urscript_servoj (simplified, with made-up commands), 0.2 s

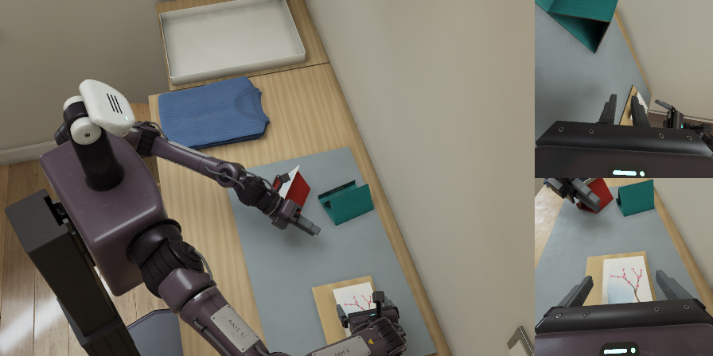R joints 33 79 -57 81 -44 41 -152, 473 -386 88, 30 71 -63, 92 -40 -1, 110. L joints 34 24 -67 96 -16 -26 -60, 506 -132 90, 49 -71 -51, 6 -56 83, 24. Torso joints 763. Base. Camera -68 -856 1544, 31 52 -79, 83 -56 -4
right: servoj([0.5775, 1.3840, -0.9873, 1.4109, -0.7758, 0.7233, -2.6476])
right: rq_move(1)
left: servoj([0.5902, 0.4232, -1.1751, 1.6700, -0.2708, -0.4451, -1.0543])
left: rq_move(199)
set_torso([0.763])
set_base([0.000, 0.000, 0.0000])

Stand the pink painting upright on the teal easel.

right: servoj([0.5802, 1.3278, -1.0069, 1.3650, -0.7757, 0.7081, -2.6834])
set_base([0.000, 0.000, -0.0003])
